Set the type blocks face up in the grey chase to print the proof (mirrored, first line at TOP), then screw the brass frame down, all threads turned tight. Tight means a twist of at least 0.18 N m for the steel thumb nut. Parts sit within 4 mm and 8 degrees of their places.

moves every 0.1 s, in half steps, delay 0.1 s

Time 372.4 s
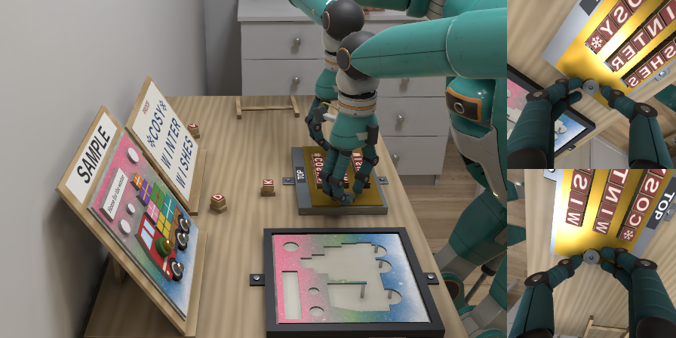C529 R540629512500600500421500438027t500477645i512522647m488521646e528568585 L541629464500600500552500585027t500522645i512479647m488478647e582547406

R498500500500386500500e500502502 L498500500500386500500
R498500500500388500500 L498500500500388500500
R500500500502386502500 L498500500502386500500e499488508
R500502500502388502500 L500500500502386500500
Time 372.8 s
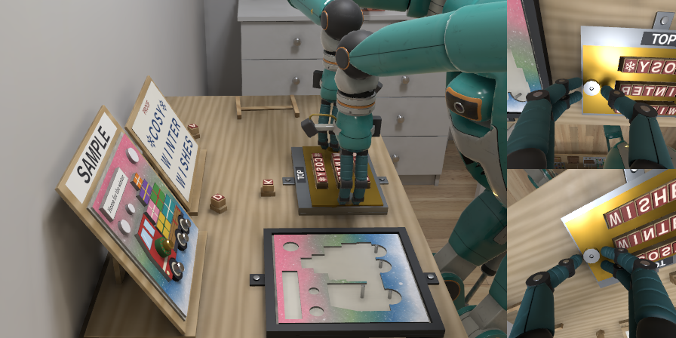C529 R540629512499600500484500401027t500478646i512522647m488521646e528569585 L540630464500600500481500598027t500522645i512479647m488478647e582545407

R498500500500386500500 L500498500500386498500e499486508
R498500500500386500500 L500500500500386498500
R498500500502388500500e500500500 L500500500500388500500e501486508
R500500500502388500500 L500500500502388500500
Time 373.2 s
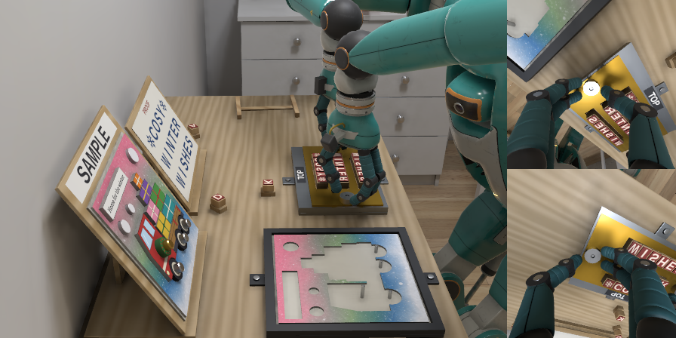C529 R539629512500600500563500423027t500478646i512522647m488521646e528570586 L540629464500600500413500550027t500522645i512479647m488478647e582542408

R500500498500388500500 L500500498502388500500e501486508
R500500498500386500500 L500502498500386498500
R500500500502386502500 L500500500500386498500
R500502500502386502500 L500502500502386500500e501486508
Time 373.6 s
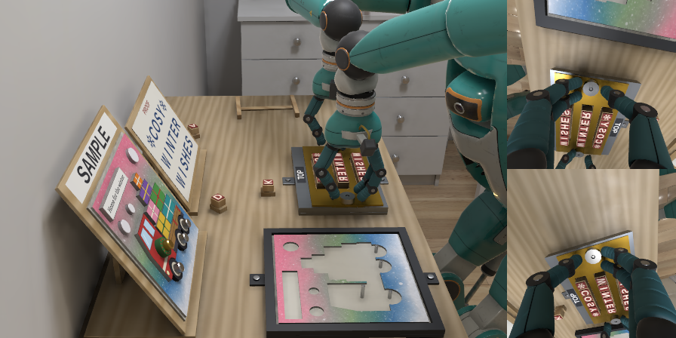C529 R539629512500600500600500496027t500478646i512522647m488521646e527572585 L540629464500600500405500469027t500522645i512479647m488478647e582539410

R500502498500386500500 L500502500502386500500
R500504498500388500500e500502500 L502504500500386498500
R500506500500388500500 L502506500500386498500
R502504500500386500500 L500504500500386500500e500480514
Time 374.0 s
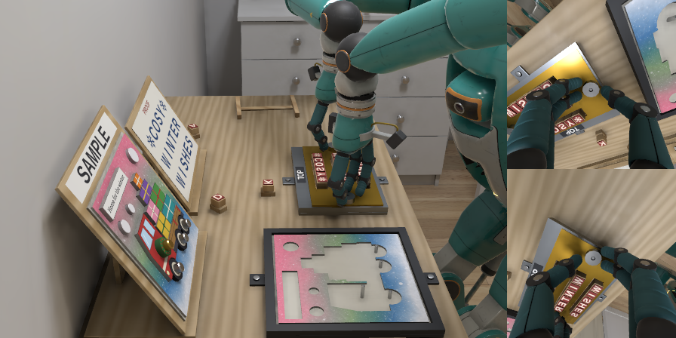C529 R539630511500600500569500572027t500478646i512522647m488521646e527573585 L540630463500600500461500408027t500522645i512479647m488478647e582536412

R502504500502394502500 L500502500502394500500
R500502500500434502500 L500500500500434500500
R500500500500476500500 L500502500500476500500
L500500500
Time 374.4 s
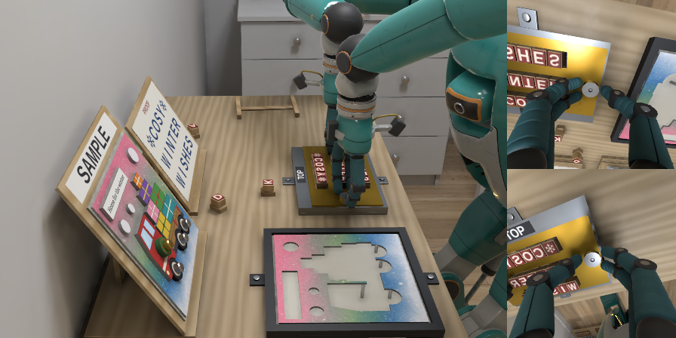C529 R539630511499600500525500597027t500478646i512522647m488521646e527574585 L540631463500600500511500401027t500522645i512479647m488478647e582534414

hold
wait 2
Rt500506500i500494500m500496501 Lt500495500i500505500m500505500
hold
Rt500506499i500494499m500495500 Li500505500m500505500
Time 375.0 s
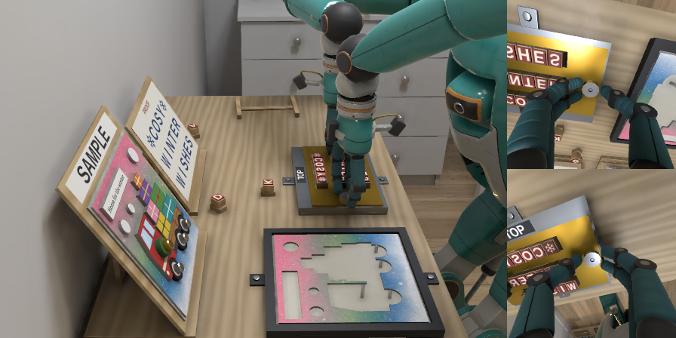C529 R539630511499600500526500597020t500481646i512518647m488519647e527574585 L540630463500600500511500401021t500519645i512482647m488481647e583534414

Rt500501500i500494500m500494500 Lt500495500i500505500m500505500
R500500500i500494500m500498500 Lt500501500i500505500m500501500
Rt500502499i500499500m500498499 Lt500494498i500505498m500505498
Rt500514494i500493496m500490496 Lt500483492i500513494m500513494
Rt500524489i500485493m500482493 Lt500473486i500519491m500520491
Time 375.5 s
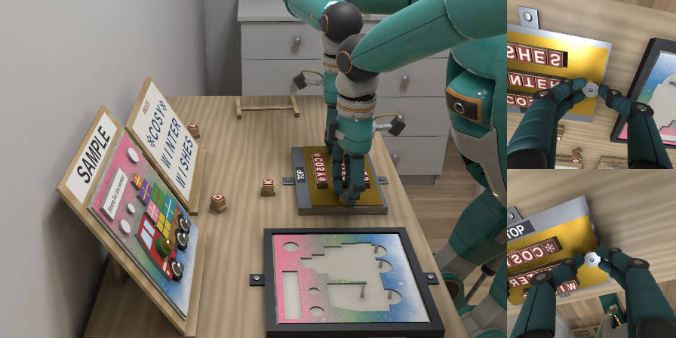C529 R539630511499600500526500597015t500483645i512514646m488517647e527574585 L540631463500600500511500401015t500517645i512485646m488485646e583534414

Ri500485493m500482493 Lt500479490i500515493m500515494
Li500515494m500515494
R500502500500524500500i500485494 L500504500500524500500t500484493i500515494
R500506500500568500500t500514493e500496500 L500508500500568500500t500487494
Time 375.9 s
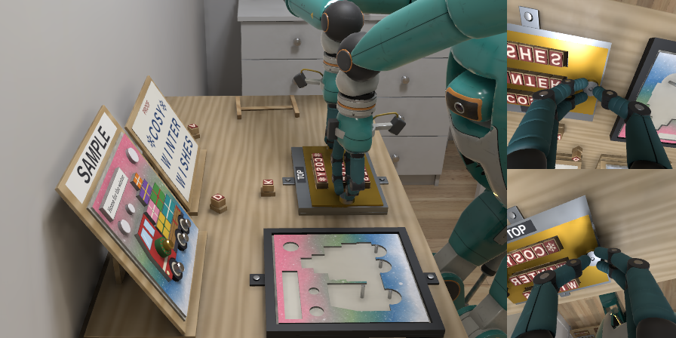C529 R540630511499600500539500592006t500490643i512512646m488514646e527573585 L540630463499600500497500400006t500510642i512487646m488487645e583534413

R498508500500600498500t500515493i500486494m500484493 L500508498500602500500t500486493i500514494m500514494
R498508500500610498500t500516492 L500508498500612500500t500485493i500515494e496518490
R498508500500612500500i500485493m500483492 L500508498498612500500t500484492i500515493m500515494e497516492
R498508498500614500500t500517491m500482492 L500508500498614500500i500516493e497516492
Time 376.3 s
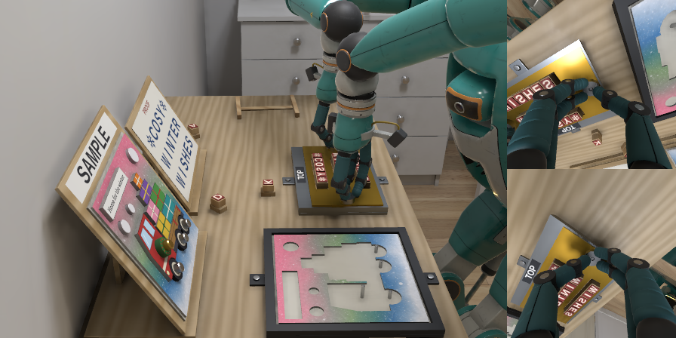C529 R539630512499600500589500545006t500490643i512512646m488514646e527572585 L540630464499600500433499426006t500510642i512487646m488487645e582537411

R498508498498614500500t500518491i500484493 L500508498500614500500t500483491m500516493e496522490
R498508498498614500500 L500510498500614500500e497518492
R498508498498614498500t500519489i500483492m500481491 L500510498500614500500t500481490i500517492m500517492
R498508498498612498500e500498502 L500510498500612500500
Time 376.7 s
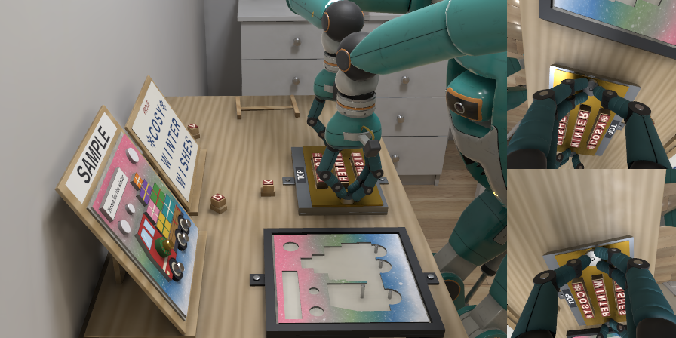C529 R540630512500600500589500454006t500490643i512512646m488514646e527572585 L540630464499600500401499512006t500511642i512487645m488488645e582540409

R498510498500612500500t500521488i500481491m500479490e500496500 L500510498498612500500t500480489i500519491m500518492
R496510499500614500500e500498500 L500510500498614500500t500479488
R496510499498614500500e500502502 L500510498498614500500t500478488i500520491m500519491
R496510499498612500500t500522487i500480490e500502502 L500510498500614500500
